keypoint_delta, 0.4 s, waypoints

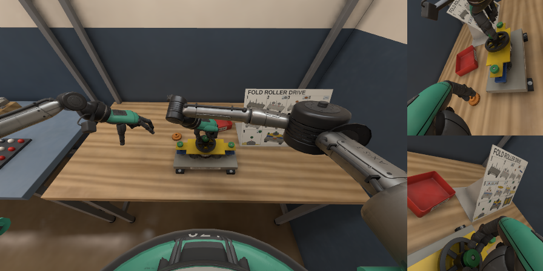R 8 434 375, 1 100 0, 86 -1 50, 29, tips 15 24 124, 24 67 126, 7 68 125, -10 40 66, -22 39 59. L -265 410 359, 0 100 0, -83 0 -56, 96, tips 15 12 123, 24 -105 124, 6 -106 125, -10 -40 66, -22 -39 60. Base. Head 0 47. Camera 605, 0 75 66, 100 0 0

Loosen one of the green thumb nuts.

R500500500506500504493500496t500504501i499492499m500495500r500500500l500500500 L500500500t500500500i500500500m500500500r500500500l500500500 B500500500 E500499
